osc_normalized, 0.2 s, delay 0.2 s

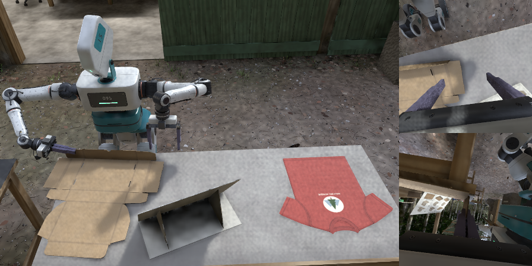R 346 -183 852, 11 97 -20, -99 10 -6, 2. L 430 317 944, 21 -2 -98, 8 100 0, 128. Base. Camera 1574 484 2045, -75 1 -66, 3 100 -2

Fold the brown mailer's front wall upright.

[-0.002, 0.000, 0.002, -0.004, -0.006, -0.009, 0.59, 0.000, 0.000, 0.000, 0.000, 0.000, 0.000, -1.00, 0.000, 0.000, 0.000]
